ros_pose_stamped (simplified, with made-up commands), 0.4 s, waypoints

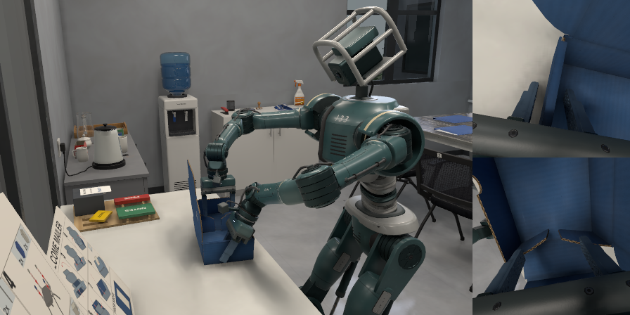R 477 -104 79, 0 2 -100, 100 4 0, 82. L 503 102 25, 54 2 -84, 0 -100 -2, 38. Base. Camera 695 1236 635, -20 -94 -26, -98 21 -2
right_pose: {position: {x: 0.4774, y: -0.1036, z: 0.0789}, orientation: {x: -0.694, y: -0.719, z: -0.005, w: 0.006}}
right_gripper: {position: 0.0817}
left_pose: {position: {x: 0.5027, y: 0.1017, z: 0.0255}, orientation: {x: -0.960, y: 0.002, z: -0.279, w: 0.011}}
left_gripper: {position: 0.0384}
base: {forward: 0.0000, left: 0.0000, turn_left: 0.000}

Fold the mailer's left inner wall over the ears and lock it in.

right_pose: {position: {x: 0.4763, y: -0.1068, z: 0.0643}, orientation: {x: -0.695, y: -0.719, z: 0.001, w: 0.006}}
right_gripper: {position: 0.0845}
left_pose: {position: {x: 0.5049, y: 0.0984, z: 0.0324}, orientation: {x: -0.961, y: -0.003, z: -0.277, w: 0.000}}
